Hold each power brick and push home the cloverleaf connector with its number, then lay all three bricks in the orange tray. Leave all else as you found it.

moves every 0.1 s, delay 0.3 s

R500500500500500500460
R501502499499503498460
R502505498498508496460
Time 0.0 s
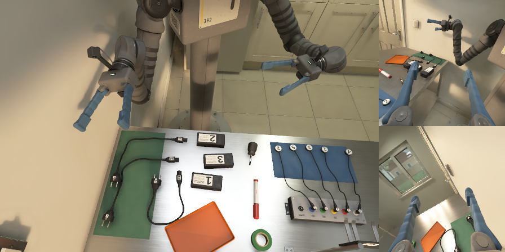C557 R444617328483507402409536518124e443691420 L572654404405507470470500595125e631687499

R504508496496514493460
R506511495494519491469
R507513494493522490500
R507513494493523489500
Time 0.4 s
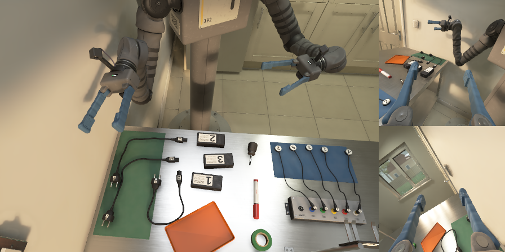C557 R444618328479506402410539522081e445691420 L572654404405507470470500595125e631687499

R508513495493523489500
R508513496493523489500
R508514496493523489500
R508514496493524488500
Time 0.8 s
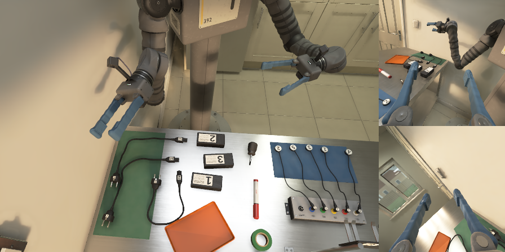C557 R446622325458504409423550538064e459694420 L572654404405507470470500595125e631687499

R508514496492524488500
R509514497492524488500
R509514498493523489500
R509514498493523489500
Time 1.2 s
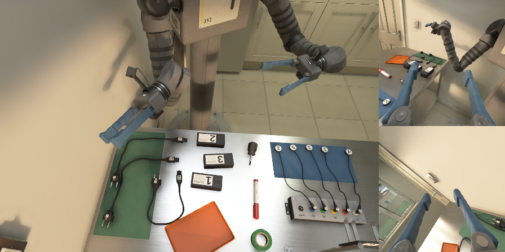C557 R448627324437505423442563552064e474694419 L572654404405507470470500595125e631687499

R509514498494523488500
R509515499493523488500
R510515499493523488500
R510515500493523488500
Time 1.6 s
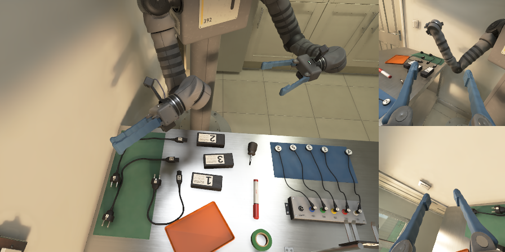C557 R451631323420508441464573558064e488689416 L572654404405507470470500595125e631687499

R510515500494523487500
R511516500494523487500
R511516501494523487500
R512516501494523487500e527459479
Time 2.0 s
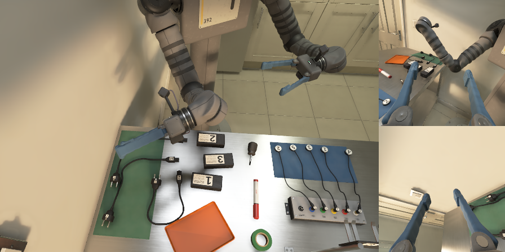C557 R454636323409516462490581558064e502681412 L572654404405507470470500595125e631687499

R512516502494522487500e519459477
R513516502494522487500e516458477
R512516503494523487500
R513516503494523487500
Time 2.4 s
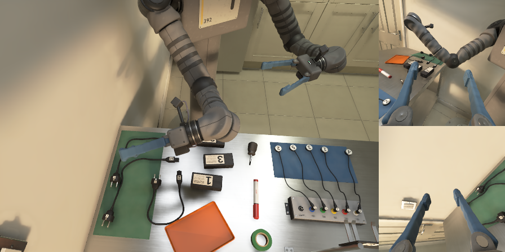C557 R457641323405527484516584552064e512669405 L572654404405507470470500595125e631687499

R514516503494523487500
R514516503493522487500
R515516504493522486500 L499501498
R515516504494523486500 L498503494501499498500
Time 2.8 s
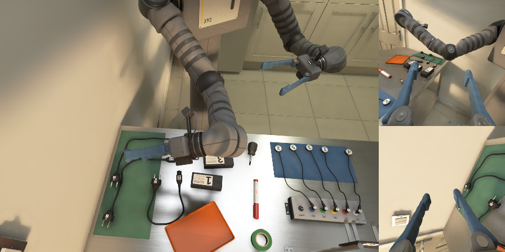C557 R461646324408540505539584539064e517655398 L573654404405507470470500595125e631687499

R516516505494523486500 L495507486502499496500
R516516504494523486500 L493511476503498493460
R517516504494522486500 L489517465504497491460
R516516504494523486500 L486522455505495488460
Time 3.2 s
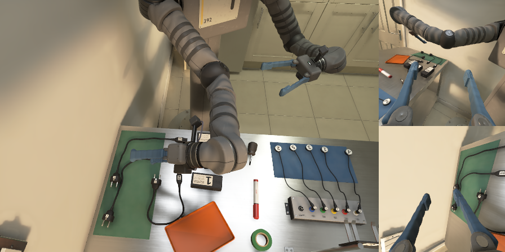C557 R465652325419553524558579521064e519639392 L572655404405508469469500595125e631687499

R517516504494523486500 L483525448506494486500
R517516505494523487500 L482527444507494484500e496486453
R518516505494523487500 L482528442508494484460
R519516504494523487500 L482528442507493484480
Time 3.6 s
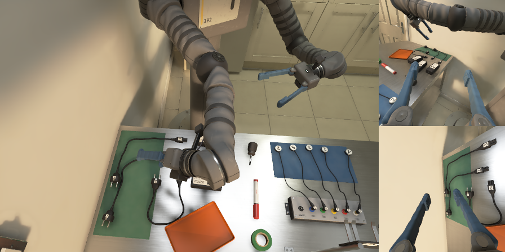C557 R470657326435566538571570500064e515624385 L569660393407518467467499594119e631684491

R519516504495523486500 L483528441507493483500
R519516503495523486500 L483528442507493483500
R519516503495523486500 L483528442507493483500
R520517503495524486500 L483527443507493484500e478476449
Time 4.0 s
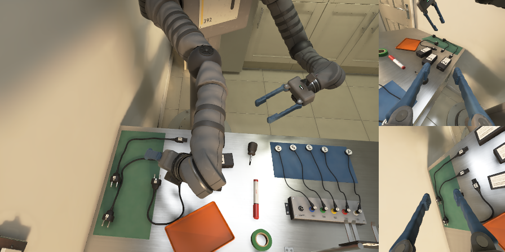C557 R475662328456576547577559477064e509615381 L563669374414536464461498592065e630680475

R520516503495524487500 L484525447506494485500
R520517502495524487500 L486522453506494486500
R520516501495523487500 L489518463504495489500
R521517500495523487500 L492512473503496492500
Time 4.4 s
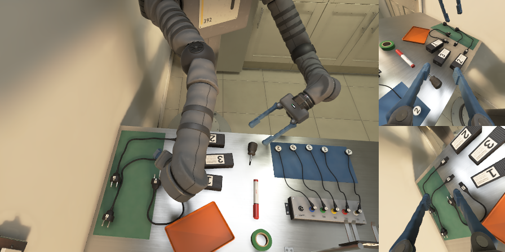C557 R481667329480584551577546455064e504610379 L557678356424553463455498589065e625672459

R521517499495523487500 L495508483
R522517499495524487500 L498504492501499497500
R522516498495524487500
R522516497496524487500 L500500499
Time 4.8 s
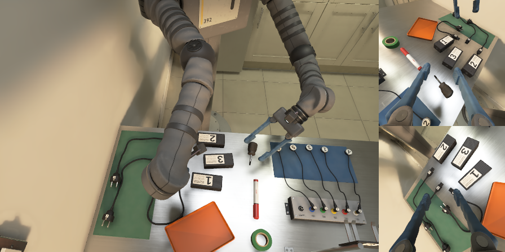C557 R488673329505587548568532434064e504608379 L554683345432563463451499587065e619665448

R522516496496523488500
R522517495496523488500
R522517495495524488500
R523517494495524488500
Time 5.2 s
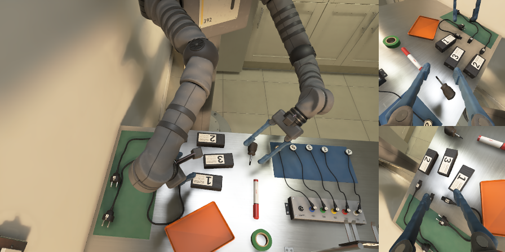C557 R495678329529587539552520417064e506608380 L553684343433564463451499587065e617664446

R522516494496524488500
R522516493496523489500
R520515494496522490500
R518514494497520491500
